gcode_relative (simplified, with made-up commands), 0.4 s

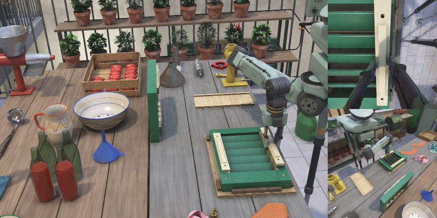R 440 161 948, 0 0 -100, -100 1 0, 29. Base. Camera 866 1417 1848, 0 -87 -50, -100 3 -5

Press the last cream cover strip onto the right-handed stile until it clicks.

G91 G1 X0.0 Y0.0 Z-7.9 A0.0 B0.0 C0.0 S21.1
